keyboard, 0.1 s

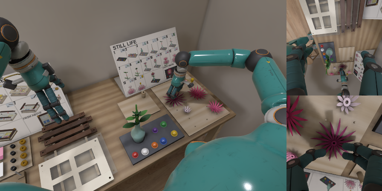R 173 695 629, 0 100 1, -65 0 -76, 34, tips 0 -26 129, 12 25 131, -12 25 130. L -265 406 345, 18 98 6, -32 1 95, 126, tips 0 75 145, 12 -74 147, -12 -74 147. Base. Camera 750, -1 75 66, 100 1 0

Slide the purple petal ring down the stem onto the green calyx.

R> f2
